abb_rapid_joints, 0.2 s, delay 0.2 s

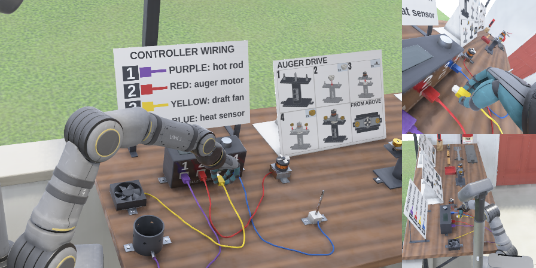R joints -52 26 -17 96 1 21 31, 488 334 74, -5 20 -98, 98 20 -1, 13, tips 13 25 104, 18 51 105, 3 51 105. Torso joints 524. Base. Camera 166 -710 976, 19 80 -57, 98 -15 11
MoveAbsJ [-51.8,26.0,-17.1,95.9,0.7,21.3,30.7], vmax, fine, tool0;
g_MoveTo 13.2;
Set_thumb [12.7,25.2,104.0];
Set_index [18.1,50.7,105.2];
Set_middle [3.1,51.3,104.7];
Set_torso [524.2];
Set_base [0.0,0.0,0.0];

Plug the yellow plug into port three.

MoveAbsJ [-51.5,33.8,-16.4,88.3,1.6,21.0,32.0], vmax, fine, tool0;
g_MoveTo 0.0;
Set_thumb [14.4,39.6,99.6];
Set_index [17.5,42.1,101.9];
Set_middle [3.4,46.4,102.7];
